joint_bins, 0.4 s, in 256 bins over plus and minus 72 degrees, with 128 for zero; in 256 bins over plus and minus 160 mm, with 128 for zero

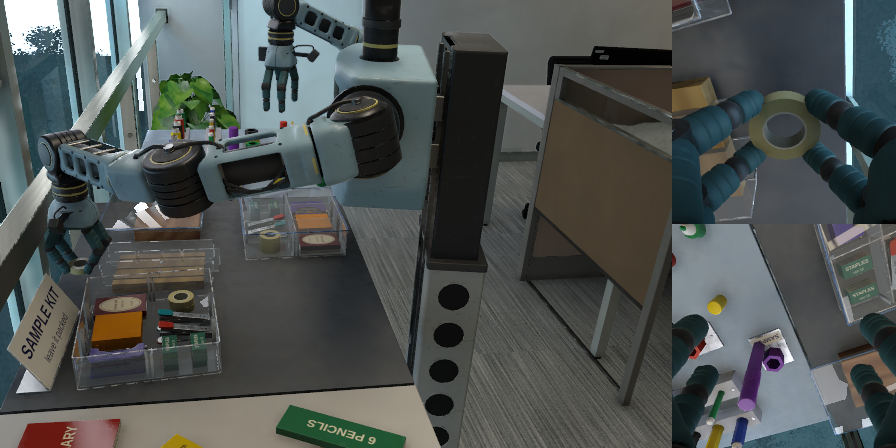R joints 118 107 -89 135 105 -115 -49, 271 -389 1061, 0 0 -100, 17 98 0, 90, tips 19 -53 131, 19 53 131, -19 53 131, -19 -53 131. L joints 75 10 -79 50 -107 86 41, 590 84 855, 0 0 -100, 100 3 0, 23, tips 20 20 130, 19 -20 131, -19 -19 130, -19 20 130. Torso joints 683. Base. Camera 84 1127 1451, 3 -91 -42, -100 -5 4

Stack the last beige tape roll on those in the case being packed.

128 128 128 128 128 128 128 206 128 128 128 128 128 128 128 128 128 128 128 128 125 152 130 174 130 136 156 19 128 128 128 128 128 128 128 128 128 128 128 128 128 128 128 128
